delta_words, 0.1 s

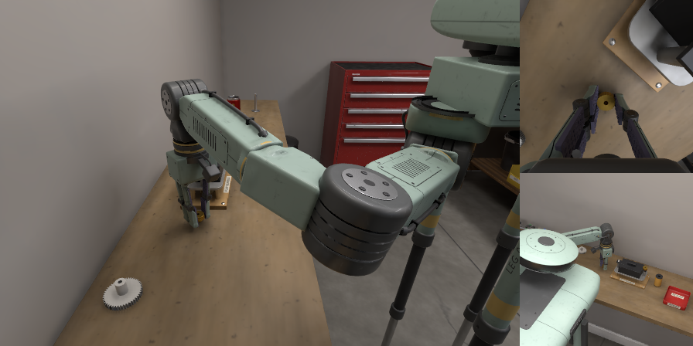R -132 375 538, 0 100 0, 77 0 64, 24. Base. Camera 406, 0 46 89, 100 -1 0

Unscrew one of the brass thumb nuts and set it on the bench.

R down 10 tipaway 0 close 6 B500500500
